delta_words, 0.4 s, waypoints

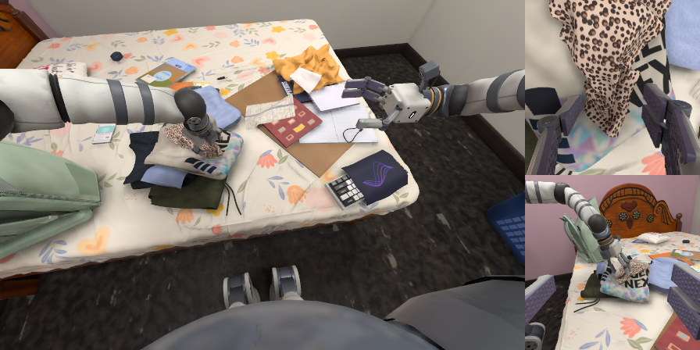R 206 288 337, -100 7 3, 4 11 99, 120. L -186 476 372, -14 94 32, 59 -19 79, 70. Camera 593, 0 89 46, 100 0 0

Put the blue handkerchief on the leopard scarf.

R right 0 L up 26 near 4 tipnear 1 cw 6 tipleft 1
